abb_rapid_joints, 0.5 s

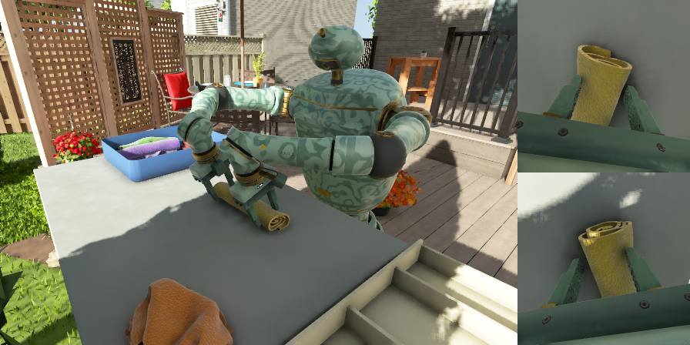R joints 118 12 -105 68 -98 116 99, 558 -66 837, -37 -1 -93, -93 -9 37, 56. L joints 110 23 -92 78 155 -127 13, 545 115 837, -37 0 -93, 93 2 -37, 56. Torso joints 150. Base. Camera 975 620 1232, -58 -72 -39, -78 62 1
T_ROB_R: MoveAbsJ [118.0,11.7,-105.5,67.7,-98.0,116.0,99.3], vmax, fine, tool0;
T_ROB_R: g_MoveTo 56.2;
T_ROB_L: MoveAbsJ [110.2,22.6,-91.6,77.8,154.7,-126.7,13.2], vmax, fine, tool0;
T_ROB_L: g_MoveTo 55.9;
Set_torso [150.1];
Set_base [0.0,0.0,0.0];

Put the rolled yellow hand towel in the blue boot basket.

T_ROB_R: MoveAbsJ [121.8,16.4,-102.2,80.1,-103.3,108.0,111.5], vmax, fine, tool0;
T_ROB_R: g_MoveTo 64.2;
T_ROB_L: MoveAbsJ [112.5,27.0,-88.0,89.7,142.7,-120.7,16.3], vmax, fine, tool0;
T_ROB_L: g_MoveTo 64.9;
Set_base [0.0,-0.1,0.0];
